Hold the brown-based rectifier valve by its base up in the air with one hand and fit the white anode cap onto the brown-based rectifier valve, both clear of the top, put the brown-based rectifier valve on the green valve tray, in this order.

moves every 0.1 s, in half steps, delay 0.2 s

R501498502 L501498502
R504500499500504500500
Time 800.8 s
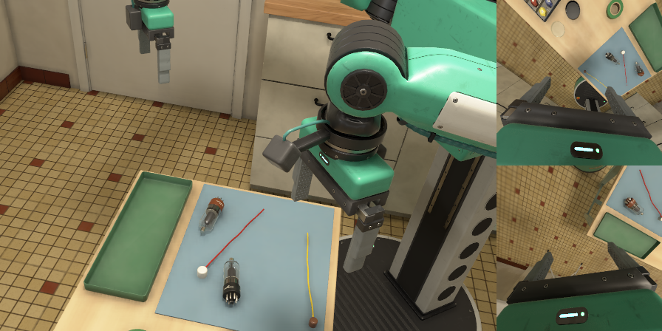C540 R460628476500600500543500410110e494588562 L526611355499600500457500590110e617570341

R508504494500512500494
R517516482500530500500
R529528468500550500494
R536538458500566500500
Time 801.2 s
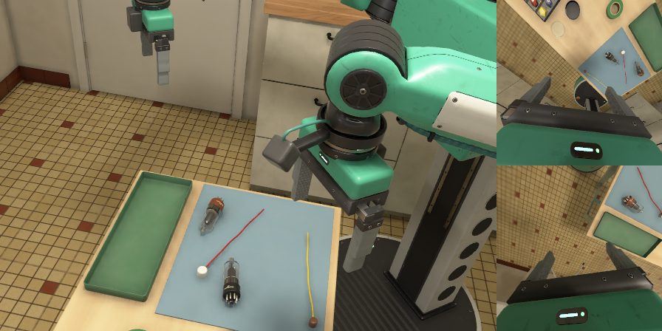C540 R460629475500600500537500407104e494588562 L526611355500600500457500590110e617570341

R539540454500574500495
R541542455500576500500 L504498501
R541542455500576500494e495504462
R541542455500576500500
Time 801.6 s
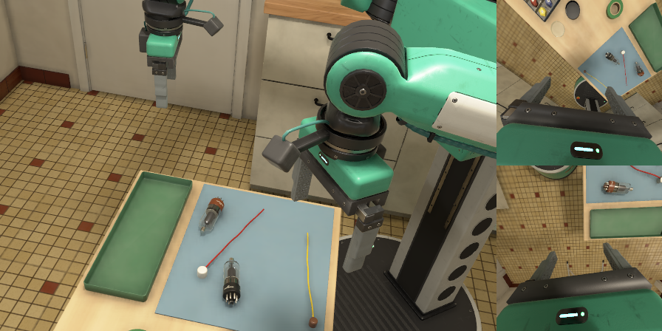C540 R468637465500600500488500401093e492589556 L526611355500600500457500590110e617570341

R541542453500578502495
R539542452500578502500
R539542454500576500495
R541542455498576500500
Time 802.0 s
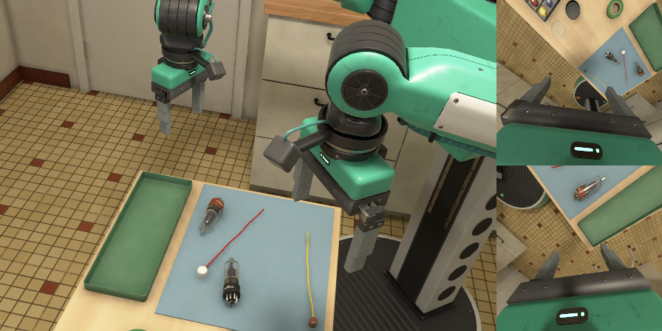C540 R476647455499600500437500423082e491590548 L526611355500600500457500590110e617570341

R541542455498578500494e500506452
R539542454500576500500e501508449 L501498502
R539542452500578500495e502514445
R538542456500574500500
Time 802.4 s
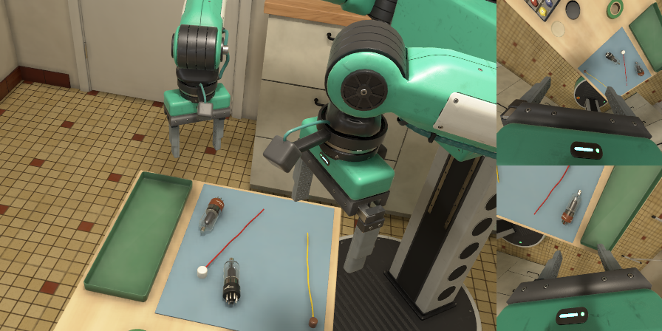C540 R484656445500600500405500469071e491592539 L526610355500600500457500590110e617570341

R536538458500572502500
R529528466500556502500
R520518480500536500500
R510508494498518500500
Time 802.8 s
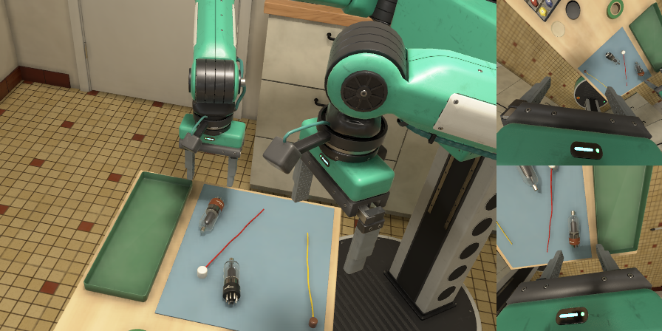C540 R491665435500600500402500522066e491595528 L526611355500600500457500590110e617570341

hold
R501498502
hold
hold
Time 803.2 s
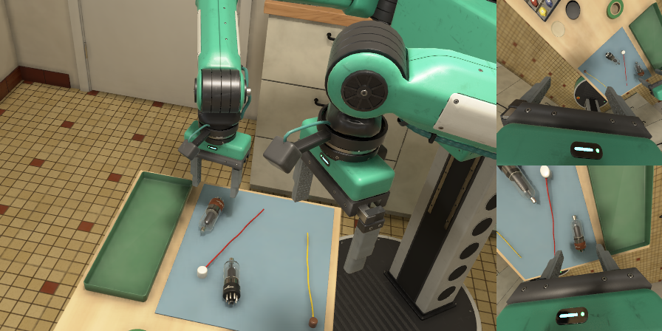C540 R493667433500600500406500533066e492596525 L526611355499600500457500590110e617570341

hold
R501498504
R502496507
hold
hold
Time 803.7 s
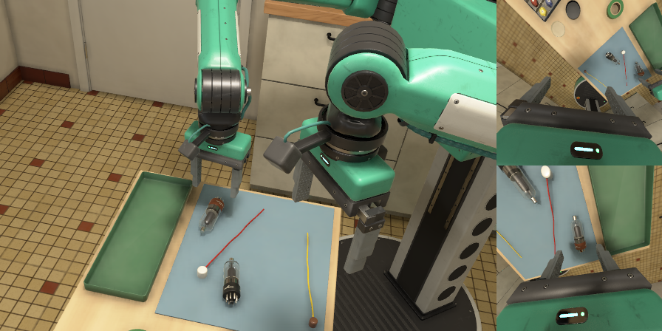C540 R493667433500600500406500533066e492596525 L526611355499600500457500590110e617570341

hold
R502504507500498500497
R503514511500498500490
R503532513500498500500
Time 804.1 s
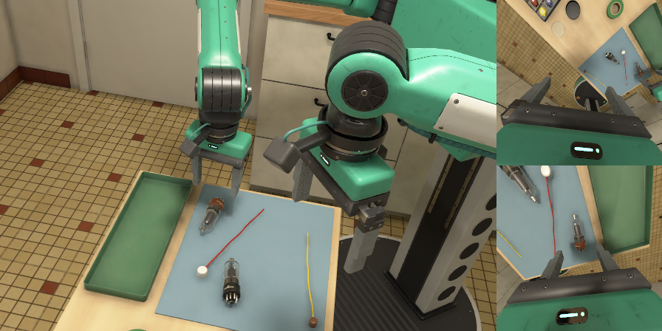C540 R493667433500600500406500533066e492596525 L526611355499600500457500590110e617570341

R503548513500498500494
R502556509
R503556505
R501542502
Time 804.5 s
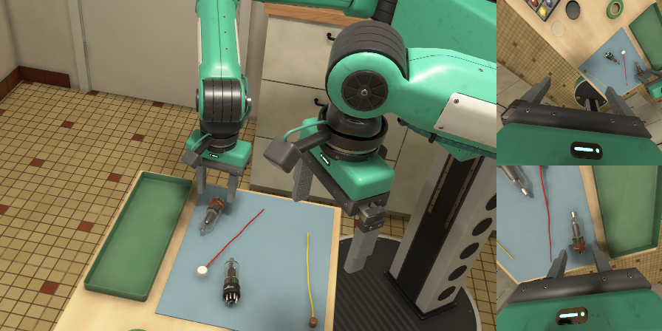C540 R494675435500600500405500531050e491599526 L526611355499600500457500590110e617570341

R501528502
R501512504
R501504504500500502460
R501500502500500502460
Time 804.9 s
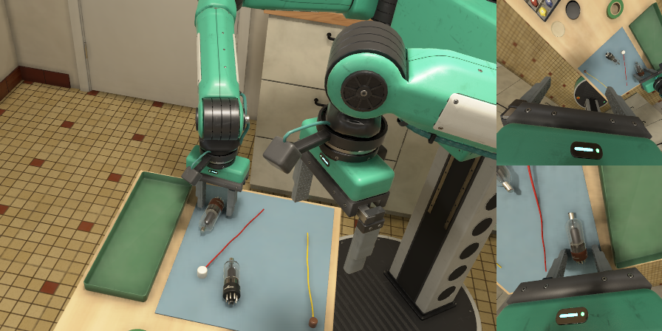C540 R494683435500600500405500531050e491604526 L526611355500600500457500590110e617570341

R502500500500500500460
R501498502500500500471
hold
hold
